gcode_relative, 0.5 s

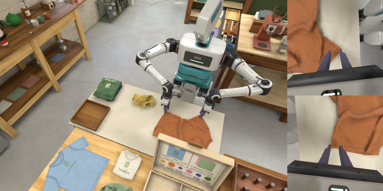R 471 -100 854, 0 7 -100, 100 -4 0, 34. L 406 158 854, 1 -11 -99, -100 -5 0, 34. Base. Camera 1304 68 2018, -59 -26 -76, -40 91 0

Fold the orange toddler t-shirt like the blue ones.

T1 G91 G1 X-0.1 Y-1.2 Z-7.4 A0.2 B0.4 C0.0 S33.6
T2 G91 G1 X-0.2 Y-0.1 Z-7.2
